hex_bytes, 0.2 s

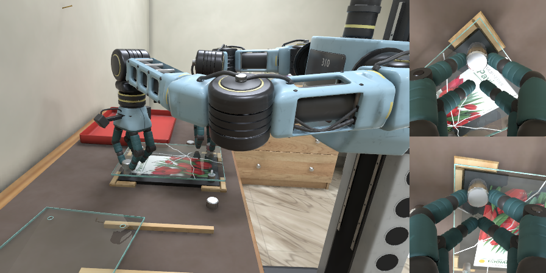R 19 301 742, 0 100 0, 14 0 -99, 19, tips 19 -17 131, 19 18 131, -19 7 127, -19 -7 127. L -151 301 619, 0 100 0, -77 0 63, 20, tips 19 17 131, 19 -19 131, -19 -10 129, -19 10 128. Base. Camera 1118, 2 35 94, 100 -7 0

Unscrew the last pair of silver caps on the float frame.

8148688007FA7F526CF678017D880980082A81580082E8128007D28128128618087F77FB26BF45800800800800800800800800800800800800800800800
